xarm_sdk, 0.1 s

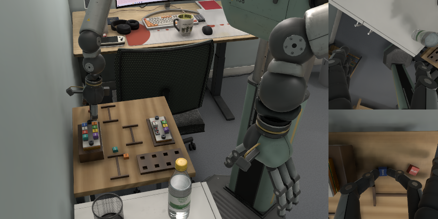R 487 -407 838, 13 -5 -99, -40 -92 -1, 12, tips 0 -16 145, 23 96 135, 0 14 146, -23 95 136. L 484 308 1095, 0 0 -100, 0 -100 0, 126, tips 0 76 145, 23 -74 147, 0 -74 147, -23 -74 147. Camera 935 525 1629, -53 -60 -60, -76 65 1
right.set_servo_cartesian([487.3, -406.6, 838.2, -179.7, -8.1, -23.8])
right.set_gripper_position(84)
right.move_thumb(0.0, -16.4, 144.5)
right.move_index(23.0, 95.7, 134.9)
right.move_middle(0.0, 13.7, 146.2)
right.move_ring(-23.0, 95.2, 135.6)
left.set_servo_cartesian([484.1, 308.1, 1094.9, 180.0, 0.1, 0.0])
left.set_gripper_position(850)
left.move_thumb(0.0, 75.7, 144.9)
left.move_index(23.0, -74.1, 146.5)
left.move_middle(0.0, -74.1, 146.5)
left.move_ring(-23.0, -74.1, 146.5)

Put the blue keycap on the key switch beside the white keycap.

right.set_servo_cartesian([486.9, -407.0, 847.2, -179.7, -8.1, -23.8])
right.set_gripper_position(0)
right.move_thumb(0.0, -11.0, 142.7)
right.move_index(23.0, 88.7, 139.9)
right.move_middle(0.0, 6.9, 143.8)
right.move_ring(-23.0, 91.9, 138.2)
left.set_servo_cartesian([484.0, 308.3, 1094.9, 179.9, 0.1, 0.0])
